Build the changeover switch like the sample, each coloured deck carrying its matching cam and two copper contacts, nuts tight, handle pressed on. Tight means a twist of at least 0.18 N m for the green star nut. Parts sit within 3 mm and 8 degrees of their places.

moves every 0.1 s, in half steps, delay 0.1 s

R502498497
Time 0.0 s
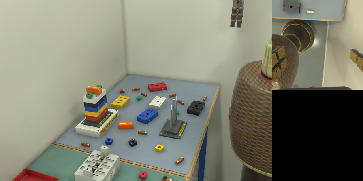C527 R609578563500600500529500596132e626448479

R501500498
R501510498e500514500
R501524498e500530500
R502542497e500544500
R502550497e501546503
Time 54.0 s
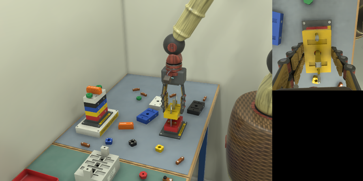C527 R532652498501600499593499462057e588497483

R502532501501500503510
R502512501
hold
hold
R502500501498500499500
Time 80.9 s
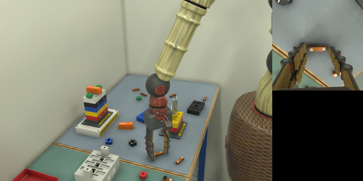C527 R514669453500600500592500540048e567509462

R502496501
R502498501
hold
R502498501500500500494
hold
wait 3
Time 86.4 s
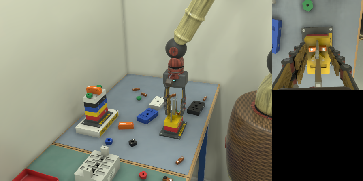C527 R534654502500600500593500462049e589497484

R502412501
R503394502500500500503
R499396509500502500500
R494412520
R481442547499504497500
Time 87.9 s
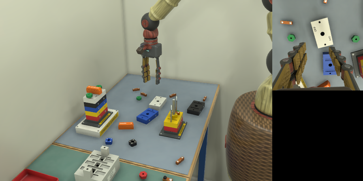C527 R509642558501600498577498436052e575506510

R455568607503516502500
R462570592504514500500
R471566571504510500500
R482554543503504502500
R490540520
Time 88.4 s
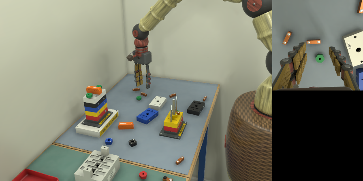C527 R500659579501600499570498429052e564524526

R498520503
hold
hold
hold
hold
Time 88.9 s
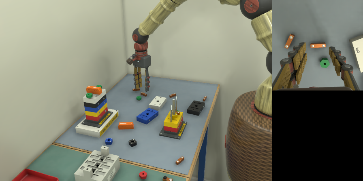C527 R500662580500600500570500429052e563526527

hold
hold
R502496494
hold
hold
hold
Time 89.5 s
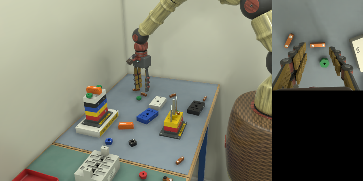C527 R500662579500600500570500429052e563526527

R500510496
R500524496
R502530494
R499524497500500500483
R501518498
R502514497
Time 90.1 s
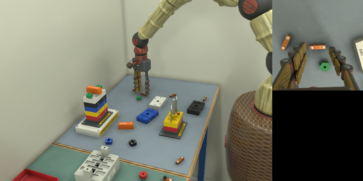C527 R499668579500600499570499429052e561530528

hold
hold
R501496498
hold
hold
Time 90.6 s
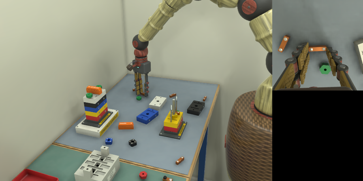C527 R500670579500600499570500429039e561530528

R501496498500500500494
hold
R502496497
hold
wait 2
R503474492500500500490
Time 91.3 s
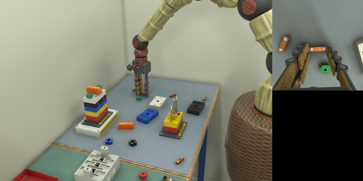C527 R500670579500600499570499429039e561530528

R507452481500498500500
R515428455502496501500
R527422425500492500500
R533416400500488500500
R537418388498486499500
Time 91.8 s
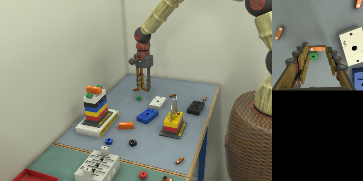C527 R503656569499600500573501432038e566520521

R538424382498484499500
R538430382497482498500
R540434378497480498500
R541438377497478498500
R542440375498480499500
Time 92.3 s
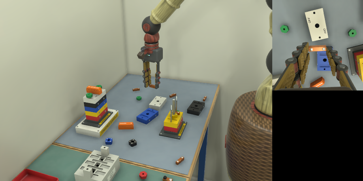C527 R514637536499600500584501445038e583498497

R541444374498480499500
R542450372498482499500
R543458371497482498500
R544470373497486498500
R542484380497488498500
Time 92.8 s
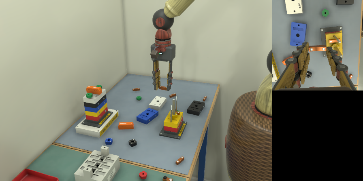C527 R523627508500600501591501458038e597490483

R533508405497492498500
R523532434
R512566467496498500500
R503588488
R503592499
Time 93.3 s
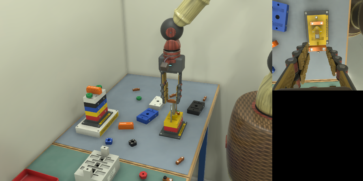C527 R529638490501600499593499462038e598491477

R502580501
R504556500
R504536500
R504514500
R502504501
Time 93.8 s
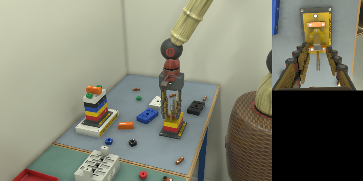C527 R529651490501600499593499462038e589496479

hold
hold
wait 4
R503496502
R504496505
hold
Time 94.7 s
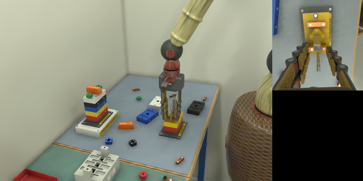C527 R529651490500600499593499462038e588496479

hold
hold
hold
R503500499
R504504500
R503508502
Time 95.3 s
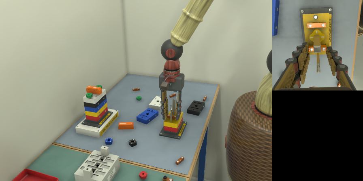C527 R529652490500600499593499462038e588496479

R503506502
R502506501
R503504499
hold
R503500502
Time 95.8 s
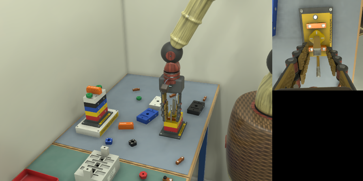C527 R529654490500600499593499462038e586497480

R503498502
hold
hold
R502498501500500500510
hold
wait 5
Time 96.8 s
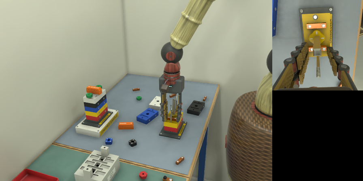C527 R529654490500600499593499462046e586497480

hold
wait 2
R502476501
R503450502
R503414502
R503396502500500500521
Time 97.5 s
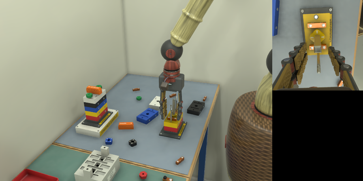C527 R529650490500600499593499462049e589495479

R500390504
R494400513501502498500
R479426532501504498500
R465458551501508498500
R449500572498514499500
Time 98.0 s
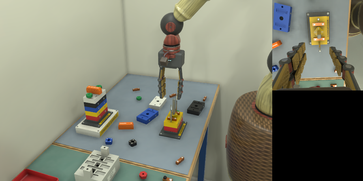C527 R528626493500600500592500461058e604488476

R439530584498518499500
R437558590500520500500
R440576585502522501500
R450592575503522502500
R456598564503520502500
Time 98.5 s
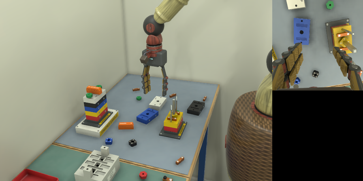C527 R512635512501600498585498448070e585495487

R470596547503514502500
R480588530503510502500
R493566515
R497544505
R502520501501500503500
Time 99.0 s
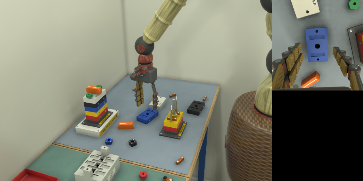C527 R505659523501600500579499438070e567510497

hold
hold
R503498499
hold
hold
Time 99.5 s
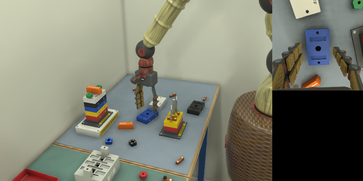C527 R505661523500600500579500438070e567510497

R501510498
R502524497
R502532497
R501528498500500500483
R503522499
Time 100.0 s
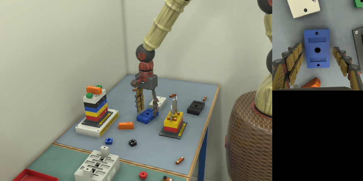C527 R505665523500600500579500438070e565513498

R503516499
R502506501
hold
hold
R503498499
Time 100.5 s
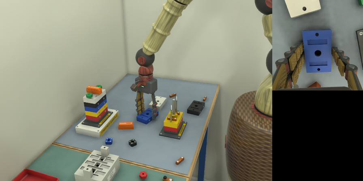C527 R505669523500600500579500438057e563515499

hold
hold
R503498499500500500493
R503498499500500500504
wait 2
R504476500500498500490
R504450500
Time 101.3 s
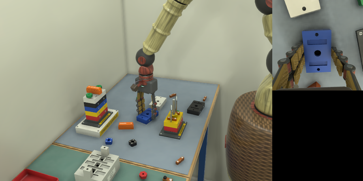C527 R505669522500600500579500438057e563514499

R507412497499494502500
R514390490500488500500
R526374479500484500500
R538374467501480498500
R552384453499478497500
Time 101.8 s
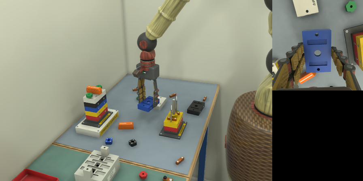C527 R508646520499600500584501445057e580499491

R567398441499478497500
R580422431498480499500
R587446425498482499500
R579476429499488497500
R562498445499494497500
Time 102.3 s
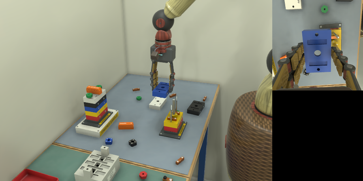C527 R524627506499600501591501459057e600489480

R537516469
R516522489
R506516499498498499500
hold
hold
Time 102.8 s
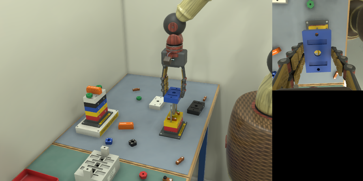C527 R532630498501600500593500462057e605488477

hold
hold
hold
hold
hold
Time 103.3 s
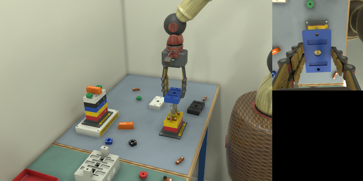C527 R532630498501600500593500463057e605488477

hold
R502502501
R502506501
R502510501
R502508501
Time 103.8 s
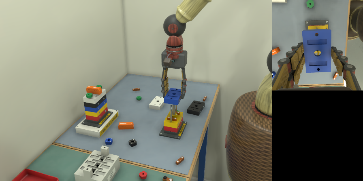C527 R532631498501600500593500463057e605488477

R502508501
R502508501
R504508500
R503506502
R502502501
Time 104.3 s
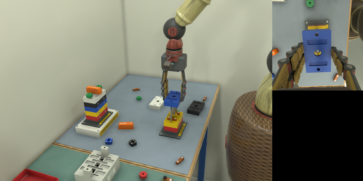C527 R532634498501600500593500463057e602489478

R502500501
hold
hold
hold
R503514502
R502534501
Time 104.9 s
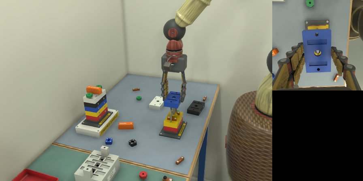C527 R532635498501600500593500463057e602489478

R502554501
R502560501
R502558501
R502548501499500502500
R502536501
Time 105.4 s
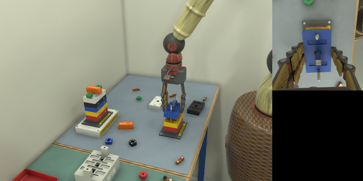C527 R532650498501600500593500463057e591495481

R503524502499500502510
hold
hold
hold
hold
